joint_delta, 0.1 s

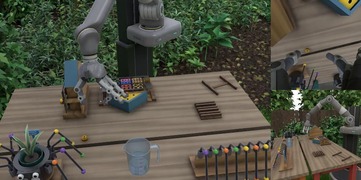R joints 62 38 -9 91 9 49 -134, 339 -595 149, 22 -13 -97, 78 62 9, 80, tips 0 -60 176, 30 125 157, 0 42 173, -30 124 157. Torso joints 764. Base. Camera 1219 -1091 863, -64 53 -56, 65 76 -4

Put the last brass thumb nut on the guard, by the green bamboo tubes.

R508547505472537450529481t500510500i500500500m500489487r500500500 B500500500
